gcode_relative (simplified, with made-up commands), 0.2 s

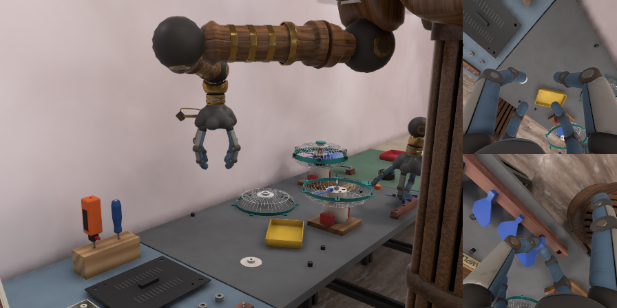R 446 -363 71, 12 4 -99, -35 94 0, 7, tips 0 -13 178, 130 0 170, 0 13 178, -130 0 169. L 499 438 298, -1 0 -100, 93 36 -1, 82, tips 0 51 178, 51 0 178, 0 -51 178, -51 0 178. Base. Camera -731 1031 653, 86 -45 -24, -47 -89 0

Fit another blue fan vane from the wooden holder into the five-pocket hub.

T1 G91 G1 X-2.0 Y10.6 Z39.6 A0.0 B0.0 C0.0 S0.0
T1 M100 (index) -5.5 0.0 3.4
T1 M100 (ring) 5.3 0.0 3.2
T2 G91 G1 X0.0 Y0.0 Z0.0 A0.0 B0.0 C0.0 S82.0
